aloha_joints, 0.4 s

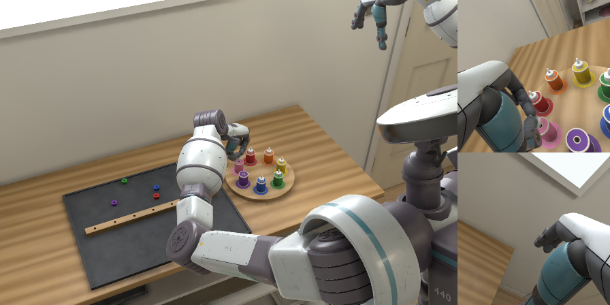R joints 103 63 -47 106 -112 99 -140, 695 -401 531, 0 0 -100, 99 -14 0, 119, tips 21 -14 152, 30 130 154, 6 130 155. L joints 72 19 -47 75 66 -67 -27, 831 -24 91, 0 -7 -100, -47 88 -6, 0, tips 24 -48 132, 28 -68 134, 9 -56 79. Torso joints 495. Camera -356 694 1272, 66 -38 -64, -49 -87 1
[1.260, 0.328, -0.812, 1.301, 1.151, -1.166, -0.473, 0.00, 0.024, -0.048, 0.132, 0.028, -0.068, 0.134, 0.009, -0.056, 0.079, 1.792, 1.101, -0.812, 1.851, -1.949, 1.732, -2.439, 1.00, 0.021, -0.014, 0.152, 0.030, 0.130, 0.154, 0.006, 0.130, 0.155, 0.495]

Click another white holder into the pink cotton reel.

[1.260, 0.321, -0.814, 1.285, 1.149, -1.160, -0.482, 0.00, 0.025, -0.053, 0.130, 0.028, -0.064, 0.132, 0.009, -0.056, 0.079, 1.792, 1.101, -0.812, 1.851, -1.949, 1.732, -2.439, 1.00, 0.021, -0.014, 0.152, 0.030, 0.130, 0.154, 0.006, 0.130, 0.155, 0.495]
